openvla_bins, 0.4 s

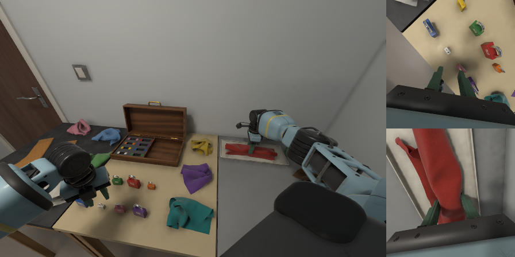R 325 114 825, 1 83 56, 19 -55 81, 49. L -320 239 488, -6 78 62, 85 -29 44, 36. Base. Head -31 34. Camera 1401, 0 -82 -57

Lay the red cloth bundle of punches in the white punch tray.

128 128 128 128 128 128 100 128 128 128 128 128 128 84 128 128 128 128 128
